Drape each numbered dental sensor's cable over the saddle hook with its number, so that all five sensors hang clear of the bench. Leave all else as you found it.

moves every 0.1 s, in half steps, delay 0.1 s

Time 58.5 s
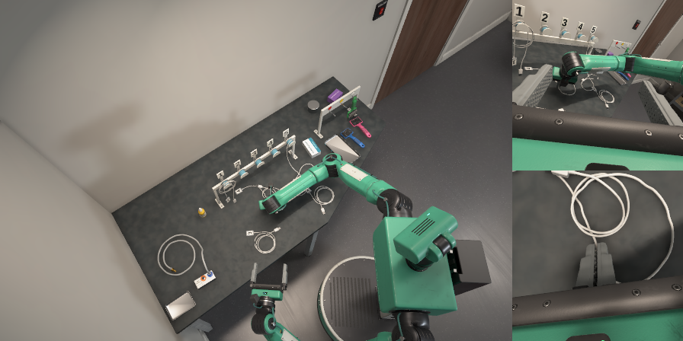C562 R494943434493590542599500516002e575890463 L495852333513507599596474489110e546911241

R526442463502496500500e481452515
R521422475506494500500e477440517
R513404487510490501500e477430519
R508390496512488501500e477418519
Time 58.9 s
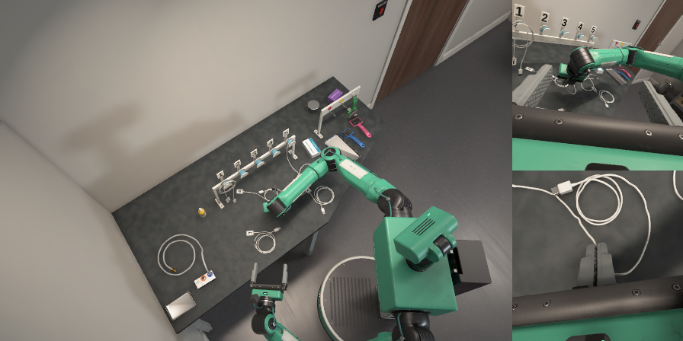C562 R498928428490589545598500520002e571878467 L495852333513507599596474489110e546911241

R508384502512486501500e481410519
R506384506512486503500e487400521
R507386512512488503500e495410518
R507390518512488503500e503418516
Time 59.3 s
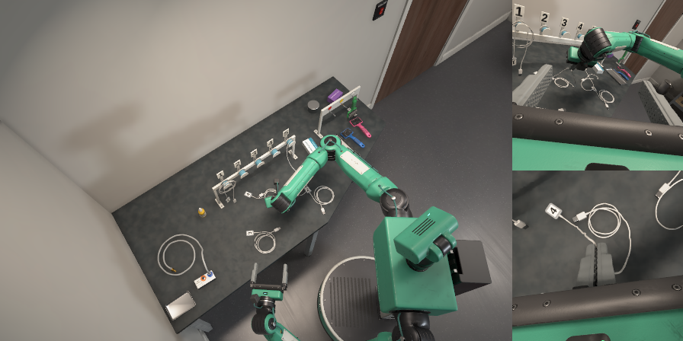C562 R499904430483584552595500530002e569859472 L495852333513506599596474489110e546911241

R507394524510486503500e515428519
R508398530512486503500e519430517
R510398534512488503500e525442519
R510406540512488505500e531456516
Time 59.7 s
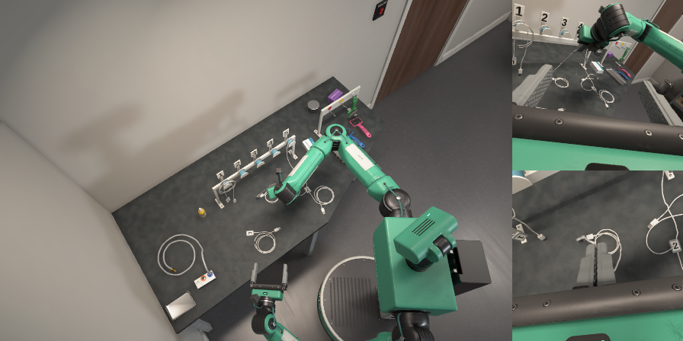C562 R500883436476579557592500539002e574844476 L495852333513506599596474489110e546911241

R512422545512486505500
R511442554512486505500
R511462561512486505500
R513476565512486505500
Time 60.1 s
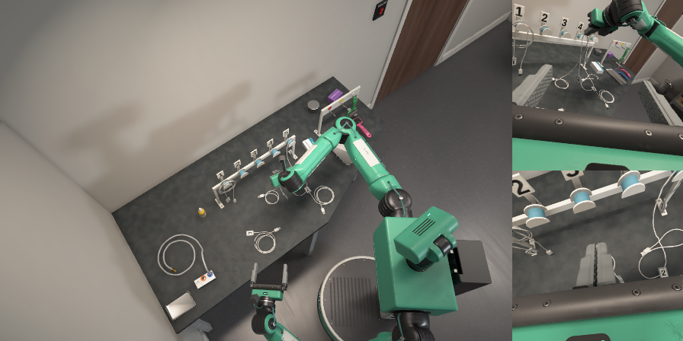C562 R502870447467573560587500549002e585841481 L495852333513507599596474489110e546911241

R515480563510488507500
R513484553508490508500
R510488542508492506500
R505492522
